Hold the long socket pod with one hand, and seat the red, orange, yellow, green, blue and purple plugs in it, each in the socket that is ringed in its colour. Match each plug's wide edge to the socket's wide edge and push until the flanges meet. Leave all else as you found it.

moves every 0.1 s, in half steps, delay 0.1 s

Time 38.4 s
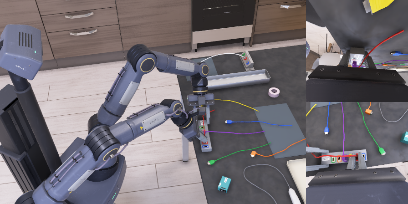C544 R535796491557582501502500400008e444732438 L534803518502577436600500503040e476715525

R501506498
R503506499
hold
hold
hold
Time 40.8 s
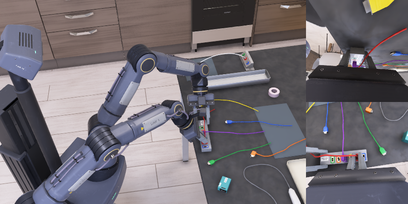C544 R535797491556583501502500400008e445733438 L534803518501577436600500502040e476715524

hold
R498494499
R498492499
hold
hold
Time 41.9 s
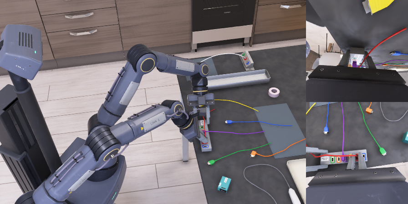C544 R536797491557582502502501400008e445733438 L534803518502576435600500503040e476715525

hold
hold
R496496500 L497496501
R489484499 L498488504
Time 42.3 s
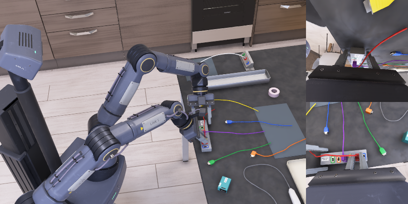C544 R535797491557582502502501400013e444732438 L534803518501577436600501503054e476715524

R480468499 L498478508501500498500
R471454499497500501500 L502470510
R466444496496496500500 L514466507504502497500
R464438488491486495500 L550474495514510494500
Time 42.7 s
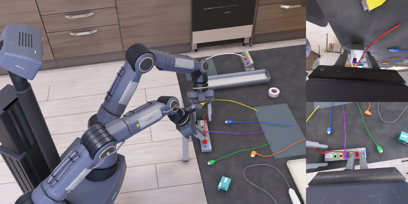C544 R531790491557582501502500400013e442729437 L535799520502577436600500503054e474714524

R463432476487478491500 L585484475526516489500
R464432461483474489500 L597492452530520486500
R466438448481474488500 L590496436529520488500
R468442436481474488500 L578496424531520489500
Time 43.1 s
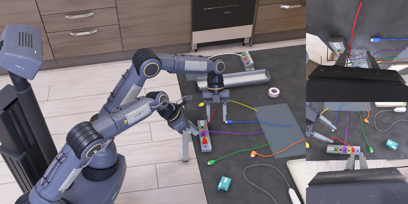C544 R524777485562578503518489402013e434718430 L552796514501587450599493490054e480716520

R472446429481474488500 L566494417530520491500
R471446422481476488500 L555482412530520491500
R471446417480476487510 L550472409529520492475
R473448414480476487500 L550460413529522492500
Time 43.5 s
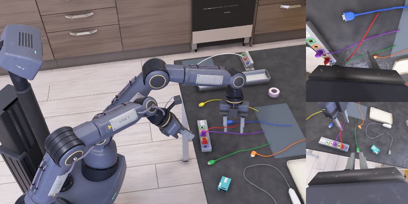C544 R519765470568573505534474410013e423707417 L566794496500595470596491474054e488720508

R474450412480478487500 L555460420528522494500
R474452416480478487500 L555490425527522496500
R474452421479480489500 L548528430526522498500
R475456431481482490500 L530554450523520499500
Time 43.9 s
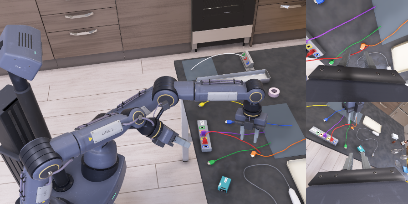C544 R513755452574567506545457421023e411701402 L577789480500599490590496457033e497729493

R479462449484486492500 L510558476519514499500
R486478475491492495500 L500536496510508498500
R493492492
L497500501501500498500
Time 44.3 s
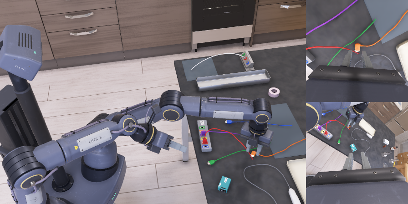C544 R510749443577564507549448430023e402699394 L580799475500600501586501449029e502738485

hold
L496498498500500500500
R498498499
hold
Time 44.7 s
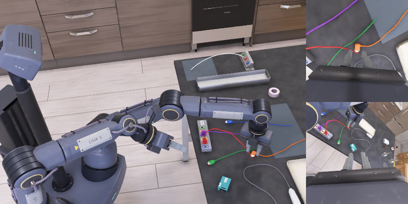C544 R510749443577564507549448430023e402699394 L580799475500600501586500449029e502738485

L499498502
L508500515
L515504528
L509516521498500499500
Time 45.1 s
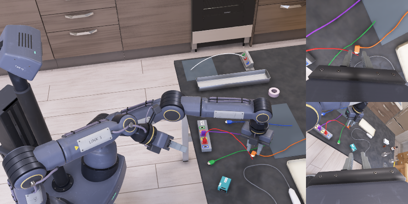C544 R510749443577564507549448430023e402699394 L581799477500600501586500449029e503739485

L499524502
L488516485
L483506477500500500500
L485504481
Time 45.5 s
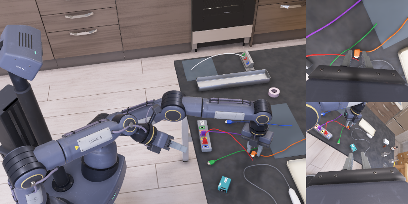C544 R510749443577564507549448430023e402699394 L581804477500600500586500449029e504740486

L490508488
hold
hold
hold
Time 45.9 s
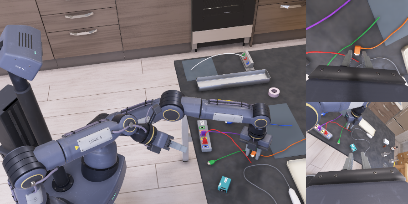C544 R510749443577564507549448430023e402699394 L580805474500600500586500449029e502738485

L498498499500500500471
hold
hold
hold
hold
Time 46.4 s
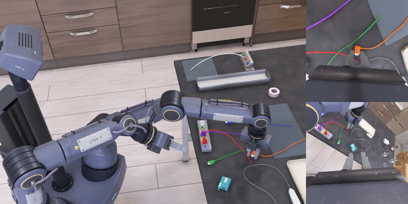C544 R510749443577564507549448430023e402699394 L580805474500600500586500449018e503739485

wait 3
R499500502499498497500 L496484500500498500500
R503502506496496495500 L494470499500494500500
R511510517491492491500 L492458498497482501500
R519516528484488487500 L489456499496470503500
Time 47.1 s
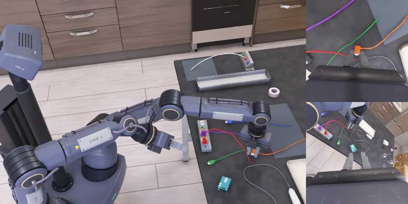C544 R511750444578562507549446432023e402699394 L580801474500600500588500452018e502738485

R522520536481486485500e530506525 L484454501495464504500
R519520537482486484500 L479456501495464504500
R519522537482486484500 L472456501495464504500
R518520539479486484500 L470456502497464505500
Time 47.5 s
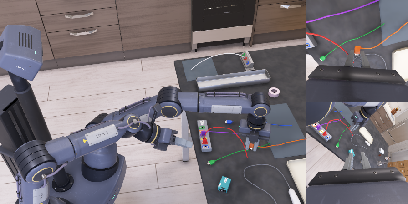C544 R517755452584554507548431446023e409700401 L576791474497600496598502479018e499733486

R521520542477486483500 L465456502497462505500
R520520540480488483500 L463460501497464505500
R520522540480488483500 L461462502497464505500
R520522540479488484500 L459462501498464508500
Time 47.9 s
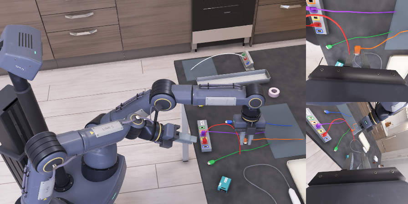C544 R521759460589546507545420461023e413701408 L570784475495600493600505502018e495727487

R521520538479490484500 L459466501498464508500
R521520538477490483500 L459468501498464508500
R520520535477490483500 L459472501499464506500
R522518532477492483500 L462474500498464508500
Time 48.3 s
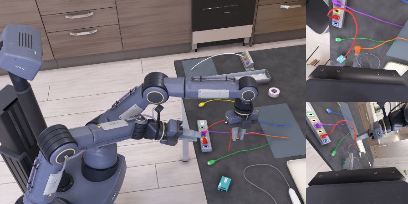C544 R526764468593537508538410478023e419704417 L562777475492599489595510528018e489720489

R523516530479492484500 L463478501498464508500
R525516529479492484500 L465480502498464508500
R526514523477494483500 L469482499498466508500
R526514523477494483500 L473486500500466509500
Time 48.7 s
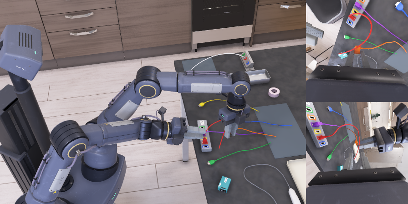C544 R532768474596527508528404495023e425709425 L555773476490598486584516552018e483714491

R528510519477494483500 L479492501500466509500
R529508513477494483500 L482494500500466509500
R528506508481496485500 L487496500501470507500
R520504506485498490500 L491500500501476507500
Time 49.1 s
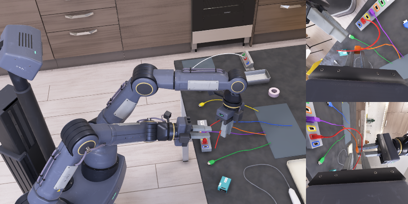C544 R538770478598518508516402513023e430715431 L551772476488598483568521571018e480712491

R511500501
R502498501496500498500
R496498498
hold
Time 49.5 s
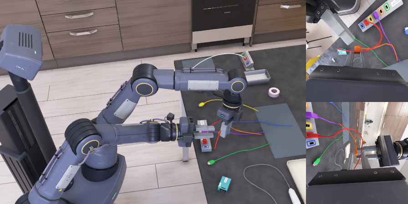C544 R541771479599515507513403518023e432717434 L551772476487597482561523576018e480712491

R501498498
R512502499
R524504501 L498498499500498500500
R530506502502502501500
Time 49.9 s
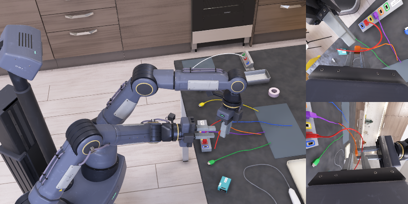C544 R543771479599515507513403518023e434719434 L551772476487597482561523576018e480712491

R529504501
R520502501
R511500501
R504500500
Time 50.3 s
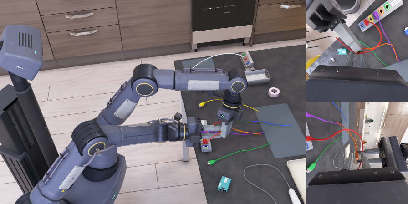C544 R548772479599515507514402517022e436722435 L551772476487597482561523576018e480712491

hold
hold
R498498499500500500478
hold
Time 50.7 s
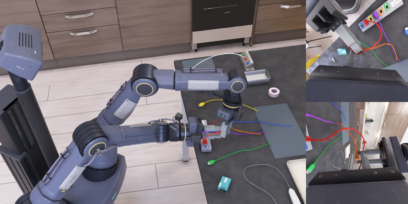C544 R549772479599515507514403517022e437722436 L551772476487597482561523576018e480712491

hold
hold
hold
hold
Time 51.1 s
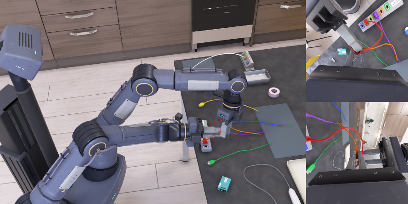C544 R549772479599515507514403517008e437722436 L551772476487597482561523576018e480712491

L496496500501500498511
hold
hold
L498498499
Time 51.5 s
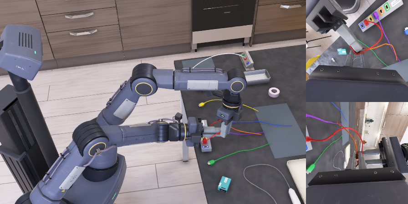C544 R548772479599515507514402517008e437722436 L550772476487597482561522576018e479712491

hold
hold
hold
hold
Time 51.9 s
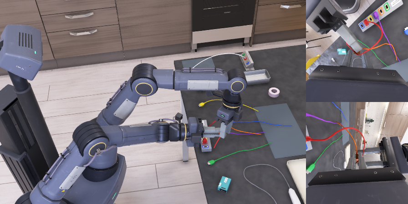C544 R549772479599515507514403517008e437722436 L551772476487598482561522576029e480712491

hold
L499482502
R499498497 L502466505
R503500486 L501460507
R508502472 L501464507
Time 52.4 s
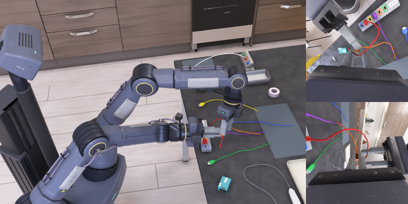C544 R549772479599515507514403517008e437722436 L551768477487598482561522576029e480712491

R514504456 L501472507
R516506448 L502480510
R519508442 L502484513
R518506444 L502486517
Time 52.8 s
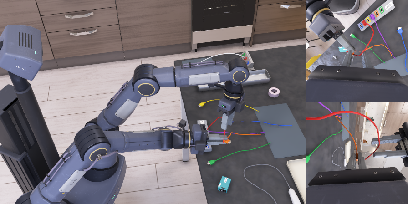C544 R553774468599515507514403517008e439722429 L552763479487598482561522576029e481713492

R518506444 L504488518
R519506442 L504490518
R517506450 L502490514
R511504465 L502492510
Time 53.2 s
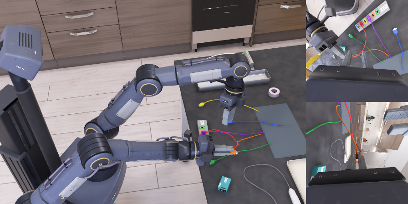C544 R557776457599515507514403517008e442723422 L554761483487598482561522576029e483714493

R504500479
L497498501
hold
hold
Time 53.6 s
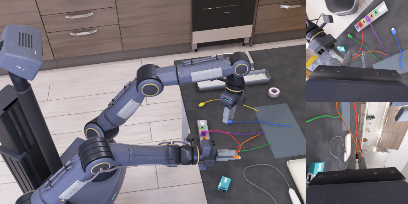C544 R558776455599515507514403517008e443723420 L554760483487598482561522576029e484715493

hold
R495498484
R490498468
R487498452
R486498450
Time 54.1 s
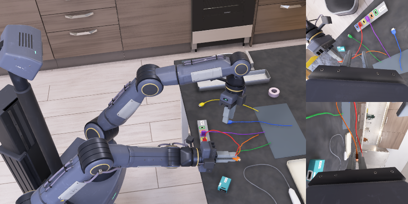C544 R558776452599515507514403517008e442722418 L554760484487598482561522576029e483715493

R488498453e493490469
R489496465e495492479
R492498480
hold
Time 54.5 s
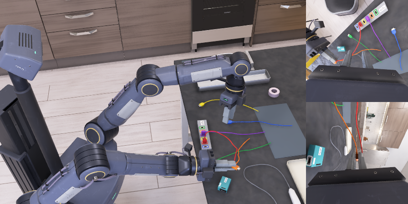C544 R555776443599515507514403517008e441720411 L554760483487598482561522576029e483715493

hold
hold
hold
hold
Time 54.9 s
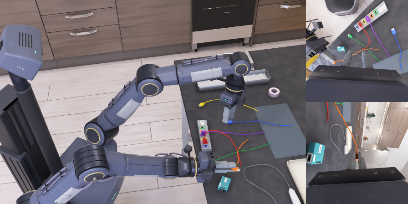C544 R555776442599515507514403517008e441720410 L554760484487598482561522576029e483715494

hold
hold
hold
hold
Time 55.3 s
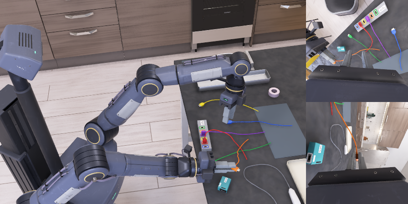C544 R555776442599515507514403517008e441720410 L554760483487598482561522576029e483715494

R493492510510502503500 L494504508496506498500
R489484521520504508500 L488512519493510496500
R483478532529506513500 L482518529489514494500
R480478539533506515500 L481520533488516494500
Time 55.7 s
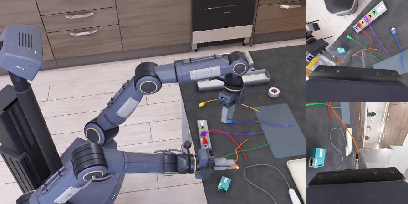C544 R554774444598519506518402508008e440719411 L553762486488597479565524573029e482713495

R476478546535508516500 L481520535486516493500
R474480550535510516500 L481518537486516493500
R473482551533512515500 L479518541489516492500
R471484555532512517500 L478518543489516492527
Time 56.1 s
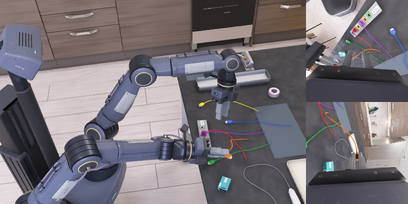C544 R550771454596528506529406482008e435715415 L549767494490595471574527562029e477710502

R469488560532512517500 L479518545489516492500
R469492560535512516500 L480516543487516491500
R469496560533514515500 L479516541488516489500
R469496560533514515500 L478516543489516490500
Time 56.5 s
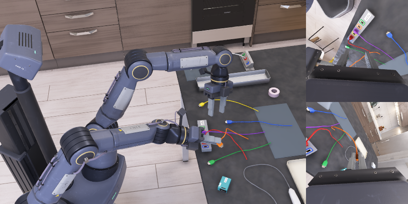C544 R543769468592539505537419455008e431713422 L545771504492592463583526549056e473708509

R466498561532516517500 L480518543489516490500
R468502562532516517500 L480518542488514489500
R469506560530518516500 L479520541488514489500
R469508558529518513500 L481520537489514490500
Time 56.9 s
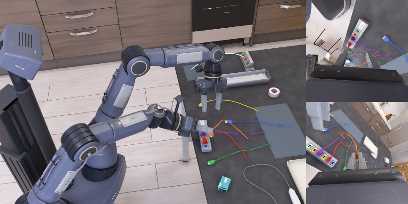C544 R537769481587548504539436434008e432715427 L541776513495589456590524537056e471708514

R472510558531518514500 L482520534489516490500
R474516554530518516500 L483520532489514490500
R476518551528520515500 L482524529489514487500
R477520549527520514500 L483524527489514487500
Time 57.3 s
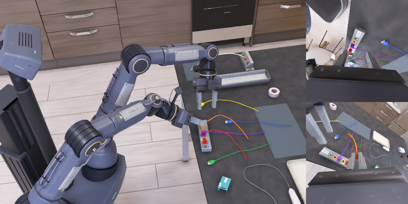C544 R532772492583556504535454419008e433717432 L538780519496586450594520527056e471709517

R479526548528522515500 L485526524489514487500
R483528541528522515500 L486528518490514488500
R487532534527522514500 L487532511491514486500
R490536528527524514500 L489532508490514486500
